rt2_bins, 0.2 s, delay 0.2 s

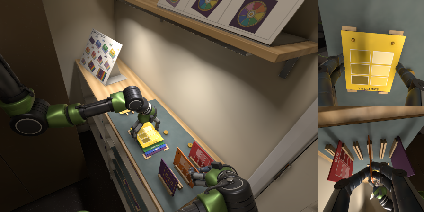R 593 -156 991, -4 67 -74, -100 -6 0, 0, tips 0 -7 145, 12 7 146, -12 7 147. L 542 142 921, 0 -2 -100, 100 5 0, 104, tips 0 61 145, 12 -60 146, -12 -60 147. Camera 263 -350 1527, 44 66 -61, 87 -48 11

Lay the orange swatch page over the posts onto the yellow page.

0 128 128 128 128 128 128 255 128 128 128 128 128 128 128 128 128 128 128 127 128 128 128 42 128 135 127 128 121 127 128 122 127
